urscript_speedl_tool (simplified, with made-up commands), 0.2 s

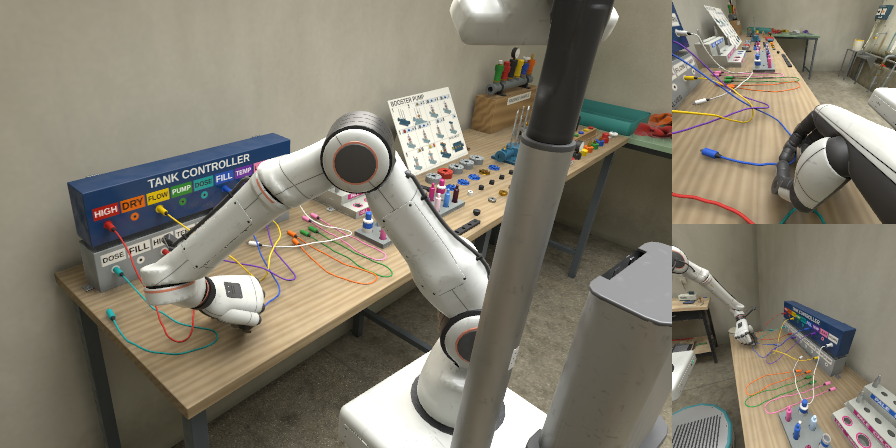R -192 732 945, -18 86 48, 93 0 36, 0, tips 26 55 155, 27 73 157, 9 64 90, -15 61 80, -31 59 73. Base. Camera 746, 3 46 89, 100 -6 0

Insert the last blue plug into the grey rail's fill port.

speedl(in_tool([-0.087, -0.012, -0.051, -0.05, 0.04, 0.09]), a=5)
rq_move(255)
set_thumb([0.000, 0.000, 0.000])
set_index([0.000, 0.000, 0.000])
set_middle([0.000, 0.000, -0.008])
set_ring([0.000, 0.000, 0.000])
set_little([0.000, 0.000, 0.000])
set_base([0.000, 0.000, 0.00])
